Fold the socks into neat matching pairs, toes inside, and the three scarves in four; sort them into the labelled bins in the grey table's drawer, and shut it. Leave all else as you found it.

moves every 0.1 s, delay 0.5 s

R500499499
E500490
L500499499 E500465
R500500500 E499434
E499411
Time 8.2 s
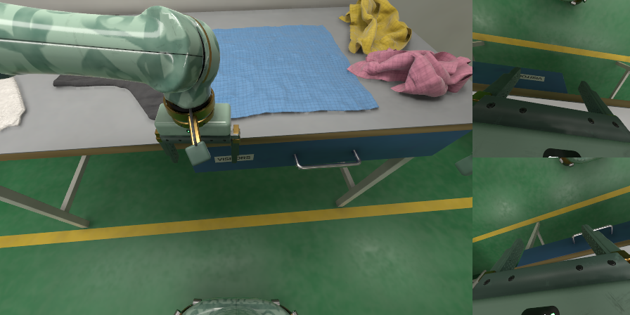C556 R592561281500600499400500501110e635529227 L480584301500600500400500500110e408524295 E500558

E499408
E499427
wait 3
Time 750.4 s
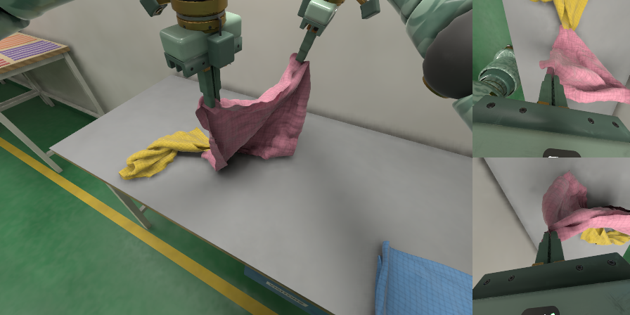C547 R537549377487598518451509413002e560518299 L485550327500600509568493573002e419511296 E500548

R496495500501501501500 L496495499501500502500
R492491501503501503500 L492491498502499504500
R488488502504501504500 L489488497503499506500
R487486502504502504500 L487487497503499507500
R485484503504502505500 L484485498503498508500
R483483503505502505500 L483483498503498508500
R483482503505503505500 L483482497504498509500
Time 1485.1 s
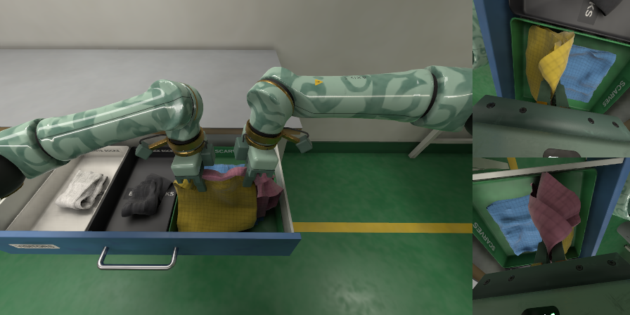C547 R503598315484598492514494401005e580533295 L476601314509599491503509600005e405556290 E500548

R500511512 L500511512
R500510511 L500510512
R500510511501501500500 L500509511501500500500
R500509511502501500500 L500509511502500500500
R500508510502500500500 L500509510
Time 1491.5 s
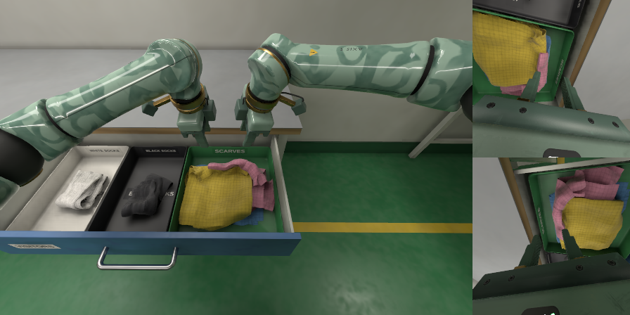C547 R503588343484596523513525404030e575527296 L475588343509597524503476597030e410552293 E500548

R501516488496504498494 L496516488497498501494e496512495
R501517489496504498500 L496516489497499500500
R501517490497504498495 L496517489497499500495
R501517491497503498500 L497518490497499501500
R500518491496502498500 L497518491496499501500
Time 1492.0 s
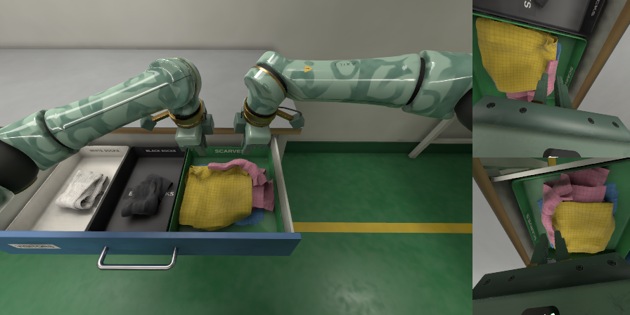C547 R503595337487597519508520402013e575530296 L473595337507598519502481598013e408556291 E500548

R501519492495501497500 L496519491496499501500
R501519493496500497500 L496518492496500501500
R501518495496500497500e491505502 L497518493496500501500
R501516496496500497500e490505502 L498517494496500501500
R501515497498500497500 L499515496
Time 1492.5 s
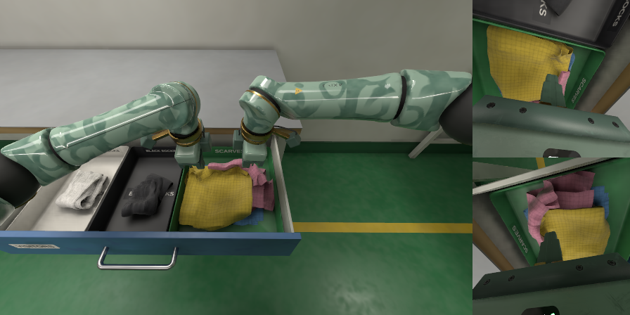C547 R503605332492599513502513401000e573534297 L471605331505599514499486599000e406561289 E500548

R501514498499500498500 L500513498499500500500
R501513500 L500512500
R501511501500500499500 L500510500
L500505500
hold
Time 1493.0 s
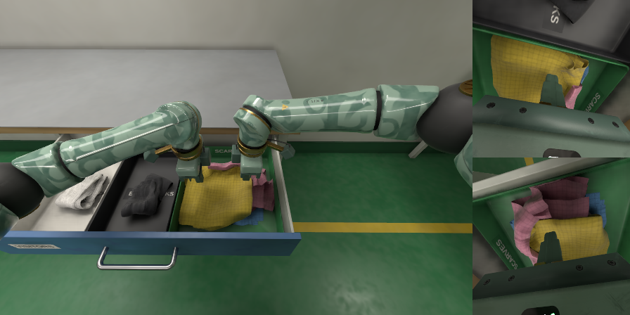C547 R504615329498600505502505400000e569538298 L470615328504600506499494600000e406566287 E500548

R500499499
hold
hold
R502501500 L500500502
R504502501500501499500 L500500504
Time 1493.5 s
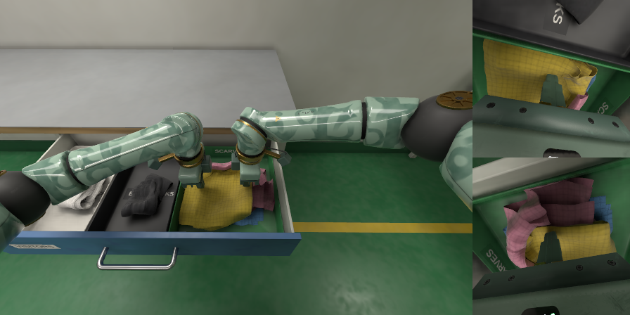C547 R504621329500600505502505400000e567541298 L470621328504600506499495600000e406568286 E500548

R505503501 L500501505
R505503501501500498500 L500500505
R506502503502500498500 L500500506
R506500505502500498500 L499499508502500500500
R507499505502500498500 L499498508
R507499505502500498500 L499498507502499500500
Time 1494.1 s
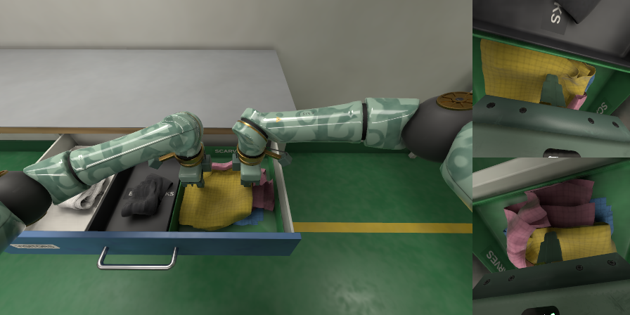C547 R505621329501600505501505400000e568542298 L470621329504600505499495600000e407568287 E500548

R508500505503500498500 L500499508503500500500
R508499506503500497500 L499499508503500500500
R507497506503500497500 L499497508504500501500
R506496506504500497500 L499495508505500501500
R506495507505500497500 L499494508506500501500
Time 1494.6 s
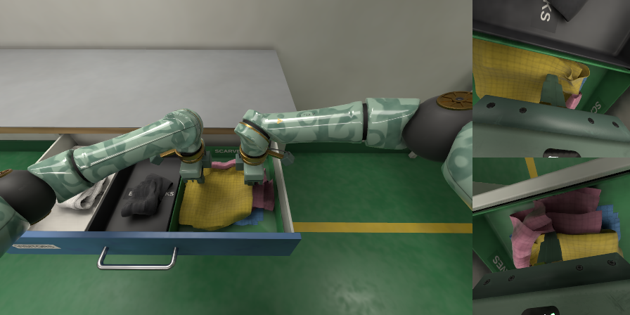C547 R509622332504600508501508400000e568541298 L469621333504600507499493600000e409568287 E500548

R505495507505500497500 L498494508506499501500
R505495507504500497500 L498494508506499501500
R505495506504500497500 L499494508506500501500
R505495507505500497500 L499495508506500501500
R505495507505500498500 L498495508506500501500
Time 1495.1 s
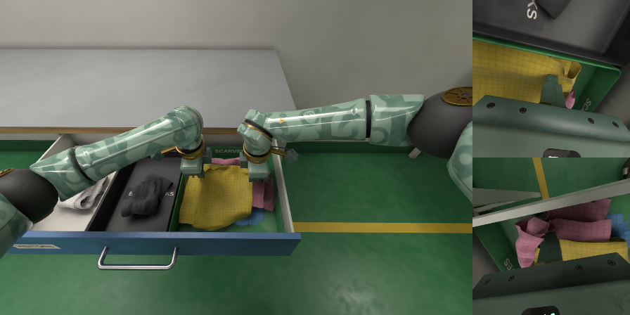C547 R513621335509599514502514401000e568539298 L469620338502599515499486599000e409568287 E500548

R505497508506500498500 L498497509507500501500
R504498510508500499500 L498498510508500501500
R503498512509500499500 L498499510508500500500
R503498512508500499500 L498499510509500500500
R503498511508499499500 L498499510509500500500
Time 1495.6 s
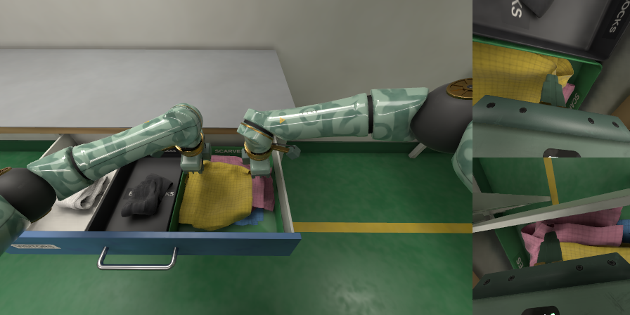C547 R516619340515596523503523403000e568536298 L468617343500597526499474597000e408567287 E500548

R503498511508499499500 L498499510508500500500
R502498510508500500500 L498499509507500500500
R500498510507500501500 L499499507505500500500
R499499510506499502500 L500500506505500500500
R499499510506499502500 L500500507505500500500
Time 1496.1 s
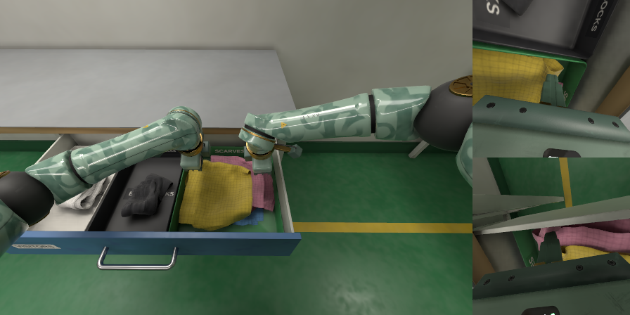C547 R517618346516592537504537407000e568536298 L467616348500592540499460592000e407569286 E500548

R500499509506499501500 L499500507505500500500
R499497508506499501500 L499498506504500500500
R499489503504499502500e503491499 L499491501
R499481498e505486499 L500482496501500500500
R498477496500500502500e507486498 L500478494
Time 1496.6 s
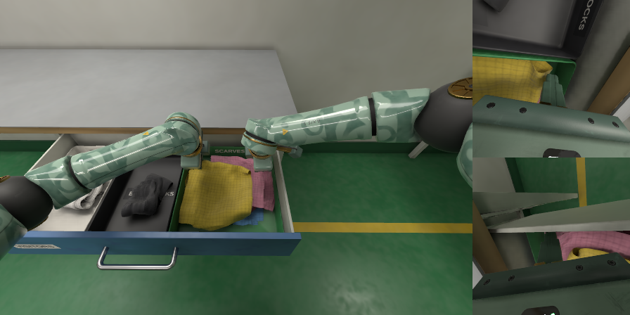C547 R518617352514586549504549413000e569537298 L466616353499586550499450586000e407571285 E500548

R497477495499500503500e509486497 L500478494
R496473491497499503500e508484497 L499474490498500500500
R495471486495499504500e509482496 L499471485495500500500
R493469485495499504500 L499469484494500500500
R493469485494499504500 L499470484493500500500
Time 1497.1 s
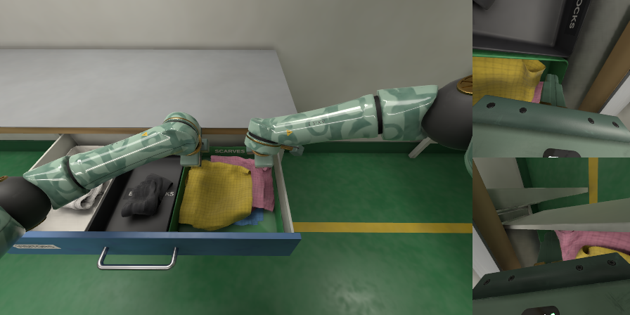C547 R517612354511583555504555416000e571533298 L466612354500584554499446584000e405569285 E500548

R493469484493498504500 L498470484493500500500
R494471485494498504500 L499471485494500500500
R496482491497499503500 L500482490
R499494497499500501500 L500494496
hold
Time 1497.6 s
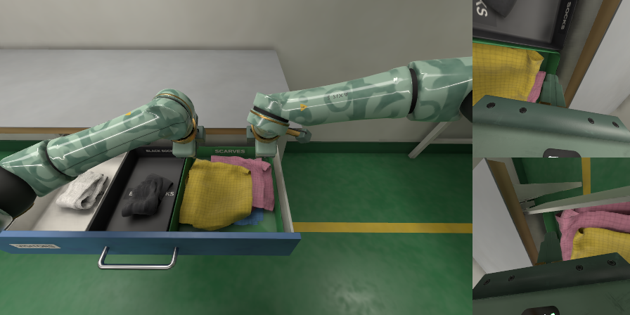C547 R514597348505587549502549413000e576524295 L465597348500587549499451587000e403560288 E500548

L500499500499500500500
hold
hold
B499500500
B492503500
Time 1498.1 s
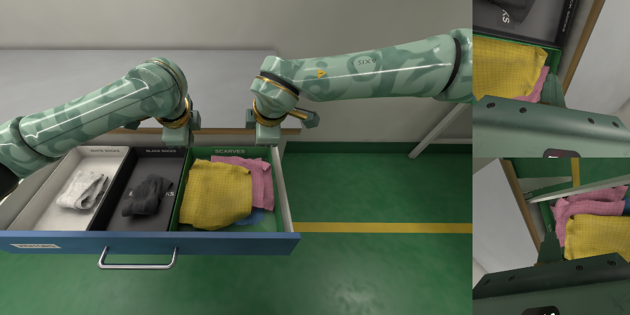C547 R512588343500591542501542409000e579520294 L465588343500590543499457590000e402555289 E500548

B480509501
L499498497 B467515501
B456521499
B450526497
B449524501
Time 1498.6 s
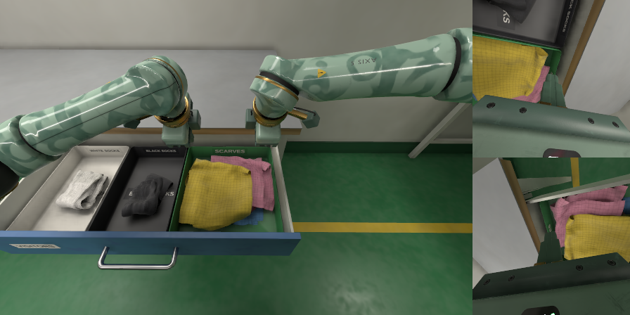C547 R512588343500591542501542409000e578520293 L465588343500591542499458591000e402554288 E500548

B452520503
R501500500 B459517502
B470512501
B484506501
hold
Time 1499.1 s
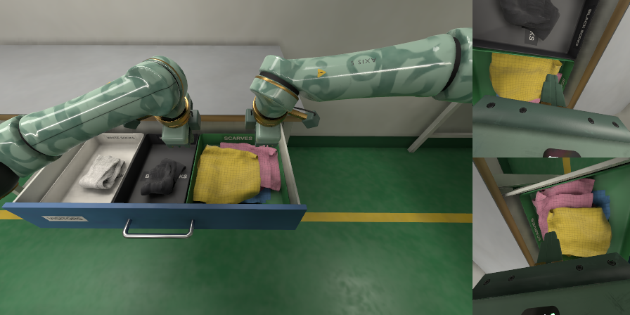C547 R512588343500591542501542409000e577520291 L465588343500591542499458591000e401554286 E500548

hold
hold
hold
hold
hold
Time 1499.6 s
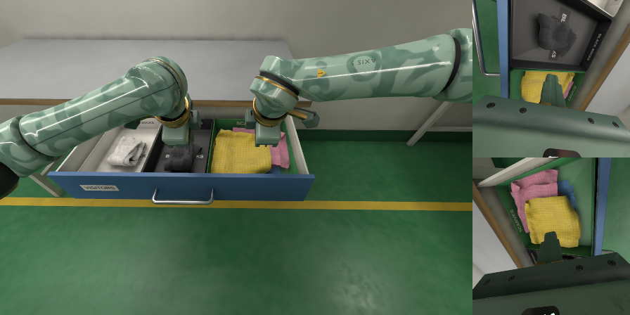C547 R513588344500590543501543410000e579520295 L465588343500591542499458591000e402555290 E500548

L499499494
L498499488
L498499485501500500500
L497500483
L497501481
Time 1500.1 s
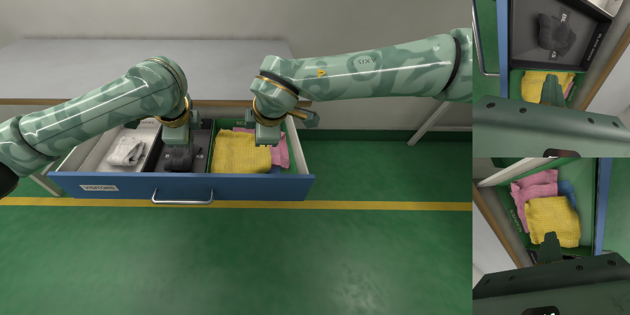C547 R512588343500591542501542409000e579520294 L465588343500591542499458591000e402554289 E500548

L497501481
L497501480501500500500
L497502479
L497503478501501501500
L496504478
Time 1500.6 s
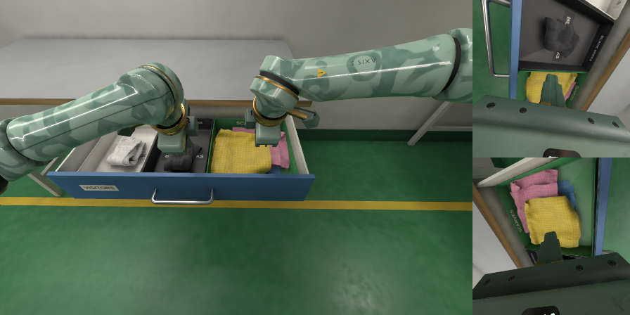C547 R512588343500591542501542409000e579520294 L464588336500590543499457590000e398554287 E500548

L496508477501500500500
L496511477
L497513481501500500500
L497515487502500500500
L498516493
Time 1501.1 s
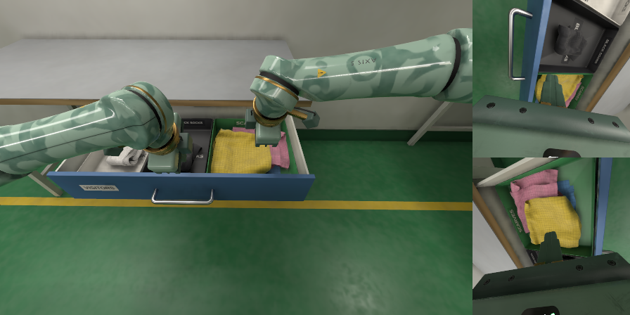C547 R512588343500591542501542409000e579520294 L462589325500589545500455589000e393553284 E500548

L499515498501500500500
L499515500502500500500
L499516501502500500500
L499515501502500500500
L499513501
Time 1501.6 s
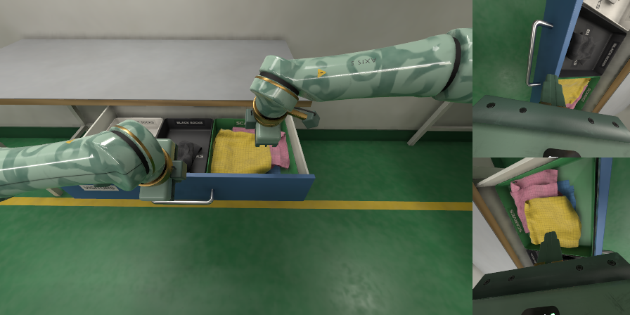C547 R512588343500591542501542409000e579520294 L460596315500588547500453588000e389558280 E500548

L500507501
hold
hold
hold
L500499502
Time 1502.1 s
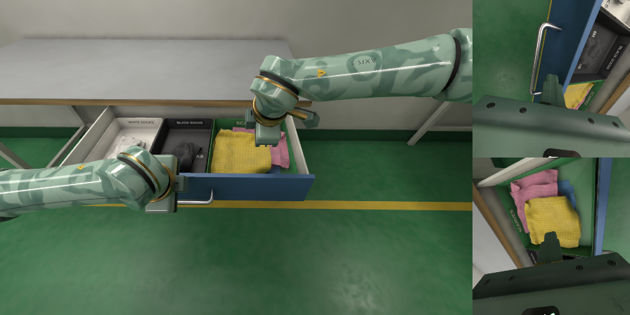C547 R512588343500591542501542409000e579520294 L460605315500587550500450587000e389564277 E500548

L500499504501500500500
L500500506
L500500507
L500499509501500500500
L500499510
L500500510502500500500
